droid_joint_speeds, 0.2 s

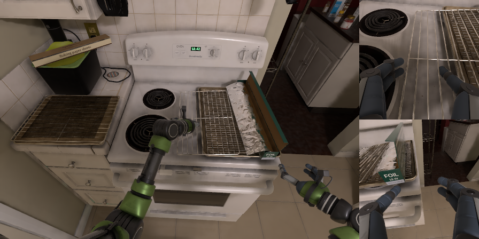R joints 56 -10 124 75 -103 38, 454 -409 76, 91 -4 -42, -4 -100 0, 76, tips 0 -47 146, 12 46 147, -12 46 147. L joints -18 16 96 28 -60 87, 700 12 35, 76 4 -65, 1 -100 -4, 70, tips 0 48 145, 12 -39 147, -12 -39 147. Torso joints 613. Camera 111 3 702, 67 3 -74, 5 -100 0

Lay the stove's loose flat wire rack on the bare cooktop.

[0.00, 0.00, 0.00, 0.00, 0.00, 0.00, 0.39, 0.000, 0.000, 0.000, 0.000, 0.000, 0.000, 0.000, 0.000, 0.000, 0.00, 0.00, 0.00, 0.00, 0.00, 0.00, 0.52, 0.000, -0.008, 0.000, 0.000, 0.001, -0.002, 0.000, 0.001, -0.002, 0.000]
